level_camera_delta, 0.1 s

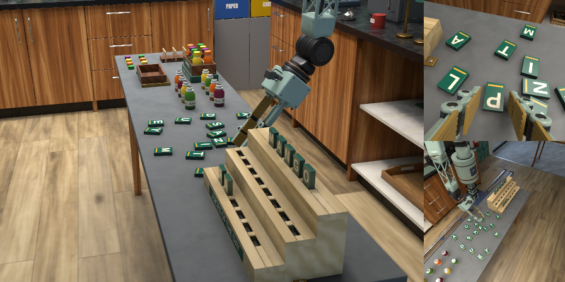R 84 608 1432, -61 77 -21, -32 0 95, 50. Camera 642, -1 39 92, 100 2 0

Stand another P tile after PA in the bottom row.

R501502500500500500500
